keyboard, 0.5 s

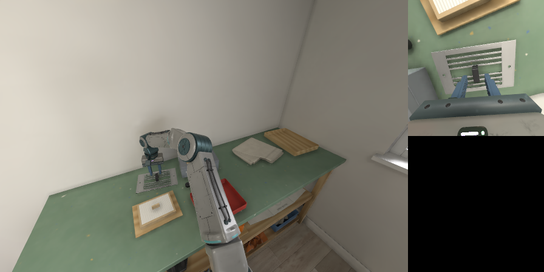R -285 610 627, 0 100 0, -97 0 -23, 40. Base. Camera 1532, 0 50 87, 100 0 0

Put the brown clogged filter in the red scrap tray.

> d45 r85 w24 e31 x10
